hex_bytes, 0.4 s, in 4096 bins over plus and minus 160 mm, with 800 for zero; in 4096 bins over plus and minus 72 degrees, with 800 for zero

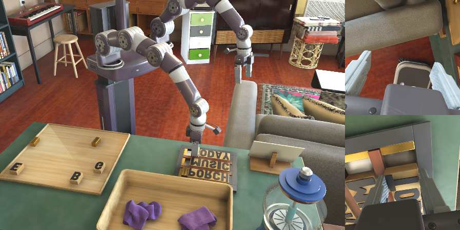R 129 849 1048, 1 100 4, 19 -4 98, 49. L 376 638 1364, 12 99 -10, -64 0 -77, 94. Base. Camera 895, 2 54 84, 100 -3 0

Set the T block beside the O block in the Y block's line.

7D28138618218078009448007FC801800800800000800800800
